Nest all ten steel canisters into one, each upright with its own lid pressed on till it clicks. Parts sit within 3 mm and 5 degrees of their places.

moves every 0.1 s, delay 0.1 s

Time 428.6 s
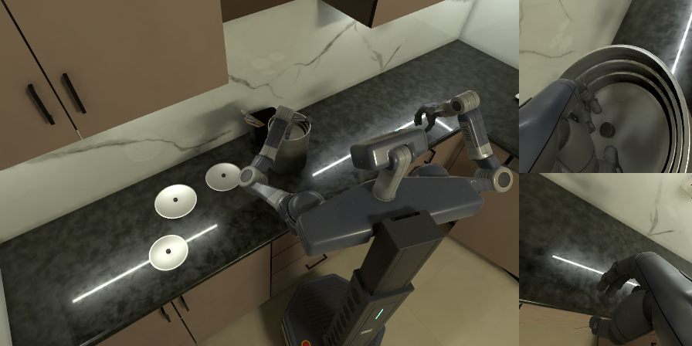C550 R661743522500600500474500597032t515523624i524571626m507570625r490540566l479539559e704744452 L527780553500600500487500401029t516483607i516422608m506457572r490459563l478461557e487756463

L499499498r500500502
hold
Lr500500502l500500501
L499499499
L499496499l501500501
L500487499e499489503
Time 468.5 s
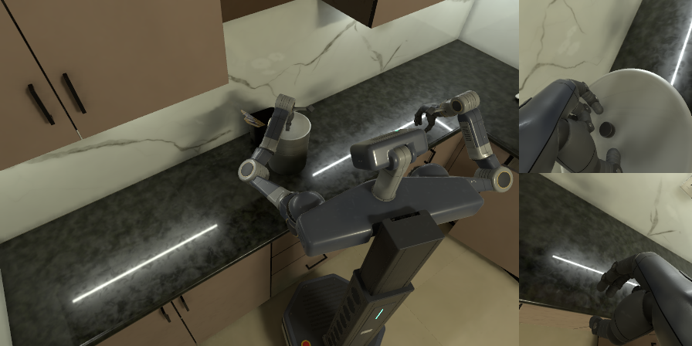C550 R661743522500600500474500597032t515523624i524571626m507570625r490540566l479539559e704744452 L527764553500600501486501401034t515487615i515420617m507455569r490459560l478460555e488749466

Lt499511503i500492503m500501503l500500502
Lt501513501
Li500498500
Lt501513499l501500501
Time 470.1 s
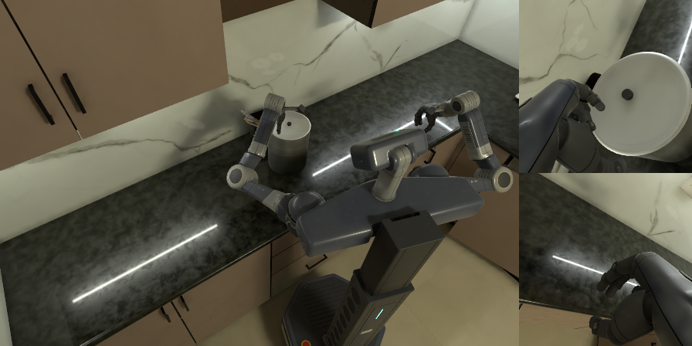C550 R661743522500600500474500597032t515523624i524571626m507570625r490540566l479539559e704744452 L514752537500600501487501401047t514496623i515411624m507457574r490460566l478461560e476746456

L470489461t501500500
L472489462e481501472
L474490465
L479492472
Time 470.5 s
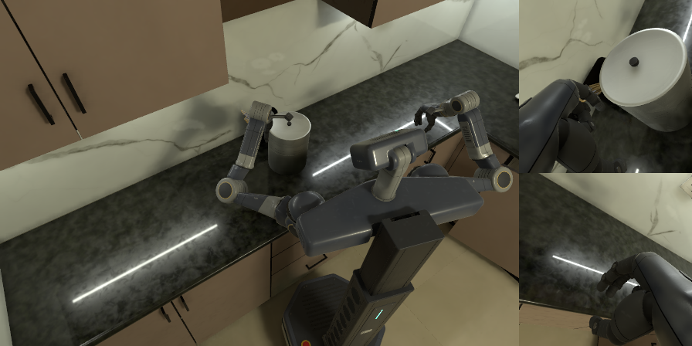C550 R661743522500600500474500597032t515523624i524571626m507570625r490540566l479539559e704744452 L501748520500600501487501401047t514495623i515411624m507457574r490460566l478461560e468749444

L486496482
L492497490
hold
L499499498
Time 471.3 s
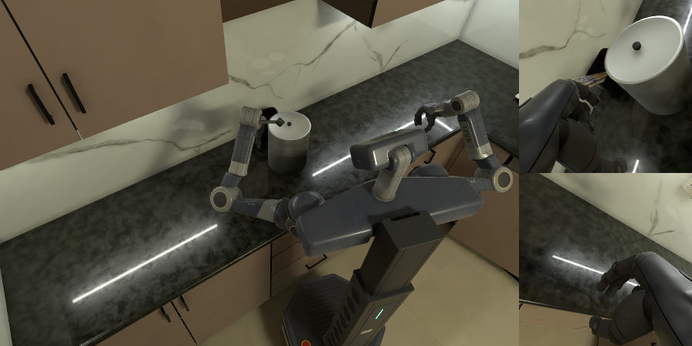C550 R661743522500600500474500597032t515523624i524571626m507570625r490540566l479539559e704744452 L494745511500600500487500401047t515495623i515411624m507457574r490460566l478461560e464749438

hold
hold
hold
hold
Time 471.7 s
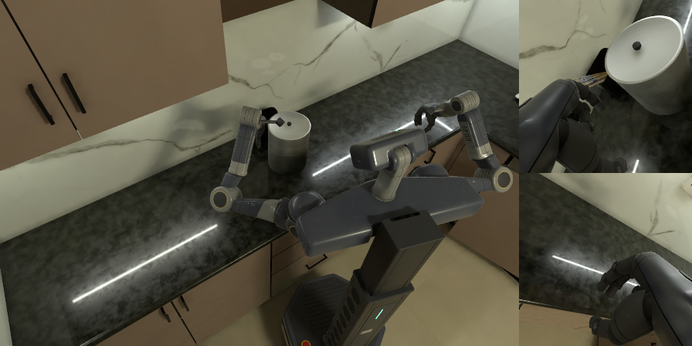C550 R661743522500600500474500597032t515523624i524571626m507570625r490540566l479539559e704744452 L494745511500600500487500401047t515495623i515411624m507457574r490460566l478461560e464749438

done
